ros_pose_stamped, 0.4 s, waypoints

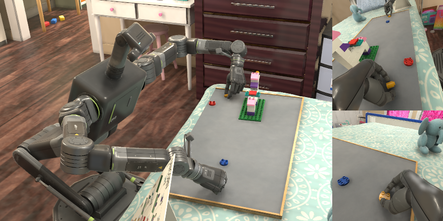R 658 -138 30, -14 48 -86, 96 28 1, 6, tips 16 31 124, 16 60 125, 6 45 63, -10 42 56, -22 41 51. L 412 487 27, -26 -22 -94, -65 76 0, 15, tips 15 -25 124, 15 -67 125, 7 -44 74, -10 -40 65, -21 -39 59. Base. Camera 1181 -1218 1000, -48 73 -49, 85 52 -5
right_pose: {position: {x: 0.6584, y: -0.1379, z: 0.0301}, orientation: {x: -0.579, y: -0.773, z: -0.158, w: 0.206}}
right_gripper: {position: 0.0064}
right_thumb: {thumb_x: 0.0163, thumb_y: 0.0312, thumb_z: 0.1244}
right_index: {index_x: 0.0161, index_y: 0.0603, index_z: 0.1254}
right_middle: {middle_x: 0.0064, middle_y: 0.0449, middle_z: 0.0631}
right_ring: {ring_x: -0.0103, ring_y: 0.0419, ring_z: 0.0564}
right_little: {little_x: -0.0217, little_y: 0.0414, little_z: 0.0512}
left_pose: {position: {x: 0.4125, y: 0.4873, z: 0.0274}, orientation: {x: 0.341, y: -0.924, z: 0.060, w: 0.165}}
left_gripper: {position: 0.0153}
left_thumb: {thumb_x: 0.0153, thumb_y: -0.0251, thumb_z: 0.1240}
left_index: {index_x: 0.0152, index_y: -0.0671, index_z: 0.1248}
left_middle: {middle_x: 0.0066, middle_y: -0.0438, middle_z: 0.0740}
left_ring: {ring_x: -0.0098, ring_y: -0.0402, ring_z: 0.0655}
left_little: {little_x: -0.0212, little_y: -0.0387, little_z: 0.0593}
base: {forward: 0.0000, left: 0.0000, turn_left: 0.000}

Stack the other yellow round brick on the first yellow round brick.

right_pose: {position: {x: 0.6574, y: -0.1370, z: 0.0259}, orientation: {x: -0.579, y: -0.773, z: -0.155, w: 0.208}}
right_gripper: {position: 0.0000}
right_thumb: {thumb_x: 0.0163, thumb_y: 0.0436, thumb_z: 0.1214}
right_index: {index_x: 0.0175, index_y: 0.0500, index_z: 0.1221}
right_ring: {ring_x: -0.0100, ring_y: 0.0417, ring_z: 0.0564}
right_little: {little_x: -0.0210, little_y: 0.0406, little_z: 0.0519}
left_pose: {position: {x: 0.4115, y: 0.4861, z: 0.0316}, orientation: {x: 0.345, y: -0.938, z: 0.015, w: 0.034}}
left_gripper: {position: 0.0169}
left_thumb: {thumb_x: 0.0153, thumb_y: -0.0247, thumb_z: 0.1245}
left_index: {index_x: 0.0151, index_y: -0.0697, index_z: 0.1251}
left_middle: {middle_x: 0.0061, middle_y: -0.0437, middle_z: 0.0743}
left_ring: {ring_x: -0.0098, ring_y: -0.0402, ring_z: 0.0663}
left_little: {little_x: -0.0213, little_y: -0.0387, little_z: 0.0602}
